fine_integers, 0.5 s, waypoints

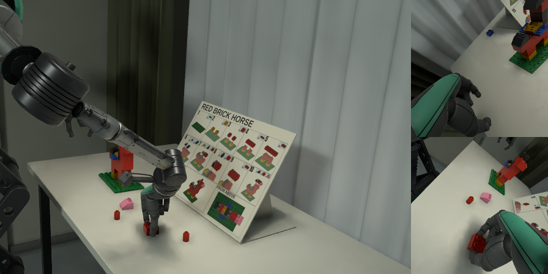R 381 -295 16, 0 1 -100, 10 99 1, 18, tips 15 23 124, 15 69 126, 6 43 74, -10 40 66, -22 39 59. L 351 274 107, 0 0 -100, -98 19 0, 28, tips 15 -17 124, 15 -77 125, 7 -44 74, -10 -40 66, -21 -39 60. Camera -11 -1219 537, 48 83 -27, 87 -49 6
38088,-29509,1611,-1627,-31326,-162,1799,1500,2331,12426,1525,6917,12560,575,4345,7432,-1009,4026,6579,-2161,3940,5939,35118,27402,10681,20004,-24178,-36,2814,1468,-1690,12402,1471,-7656,12543,662,-4352,7360,-1016,-3995,6591,-2124,-3889,5978

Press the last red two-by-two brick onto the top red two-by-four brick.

38226,-29212,2399,-1632,-31333,-146,76,1628,3972,12041,1726,5157,12072,676,4342,7129,-1009,4026,6279,-2061,3940,5639,35122,27410,10673,20004,-24177,-37,2804,1474,-1700,12403,1473,-7730,12542,663,-4354,7372,-1029,-4042,6589,-2179,-3964,5928
